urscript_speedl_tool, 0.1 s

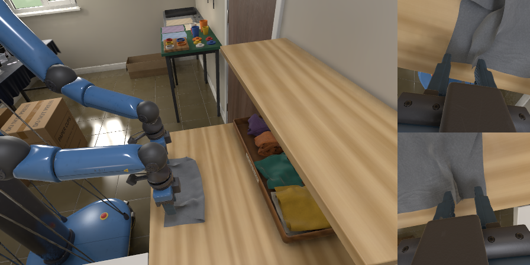R -136 613 375, 5 100 0, 9 -1 -100, 35. L -184 619 592, 7 100 2, 22 1 -98, 40. Base. Camera 668, -5 65 76, 100 8 0

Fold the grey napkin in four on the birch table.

speedl(in_tool([0.061, 0.033, -0.046, 0.00, -0.05, -0.07]), a=5) # right
rq_move(149) # right
speedl(in_tool([0.051, -0.037, -0.061, -0.05, 0.11, 0.15]), a=5) # left
rq_move(137) # left
set_base([0.000, 0.000, 0.00])
